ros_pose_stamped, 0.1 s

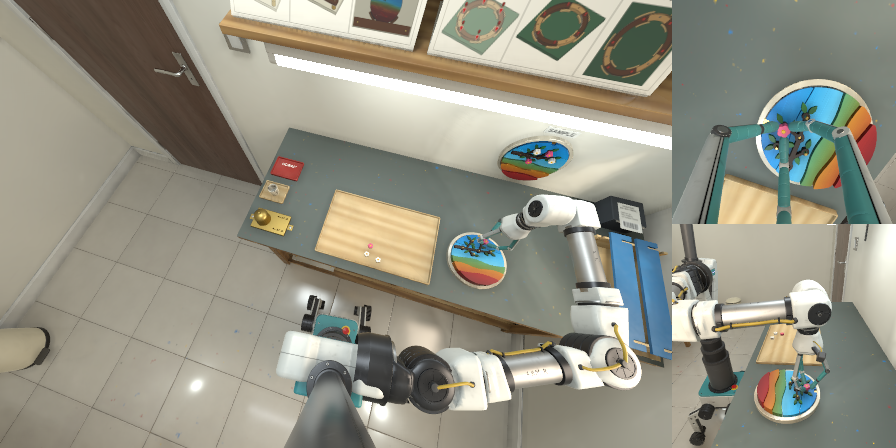R 518 -512 57, 0 0 -100, -97 23 0, 17, tips 0 -16 199, 12 7 199, -13 7 200. Base. Camera 148 -1 944, 35 7 -93, 18 -98 -1
pose: {position: {x: 0.5182, y: -0.5125, z: 0.0569}, orientation: {x: -0.619, y: 0.785, z: 0.002, w: 0.000}}
gripper: {position: 0.0169}
thumb: {thumb_x: 0.0000, thumb_y: -0.0155, thumb_z: 0.1992}
index: {index_x: 0.0124, index_y: 0.0075, index_z: 0.1994}
middle: {middle_x: -0.0125, middle_y: 0.0073, middle_z: 0.1995}
base: {forward: 0.0000, left: 0.0000, turn_left: 0.000}

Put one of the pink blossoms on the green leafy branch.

pose: {position: {x: 0.5174, y: -0.5118, z: 0.0542}, orientation: {x: -0.616, y: 0.788, z: 0.003, w: 0.000}}
gripper: {position: 0.0020}
thumb: {thumb_x: 0.0000, thumb_y: -0.0129, thumb_z: 0.1986}
index: {index_x: 0.0089, index_y: 0.0047, index_z: 0.1980}
middle: {middle_x: -0.0088, middle_y: 0.0052, middle_z: 0.1982}
base: {forward: 0.0000, left: 0.0001, turn_left: 0.000}
